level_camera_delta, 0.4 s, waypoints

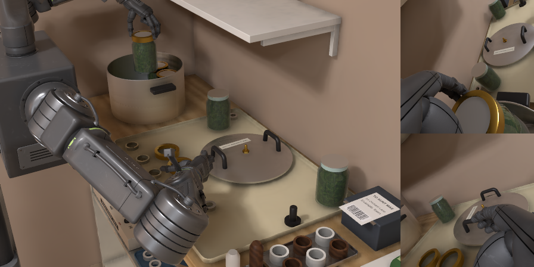R -64 710 1139, -50 34 80, 85 0 53, 81, tips 12 -19 99, 18 98 99, 3 99 100, -11 99 97, -23 94 81. L -198 543 1632, 0 100 0, -96 0 29, 67, tips 13 -1 104, 20 -81 105, 5 -81 105, -8 -36 47, -18 -35 43. Base. Camera 832, -2 49 87, 100 3 0

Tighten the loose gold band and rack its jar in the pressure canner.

R500500500500500500500t500500500i500500500m500501500r500500500l499502498 L501497498500500500485t502460493i498523500m500519497r500500500l500500500 B500500500
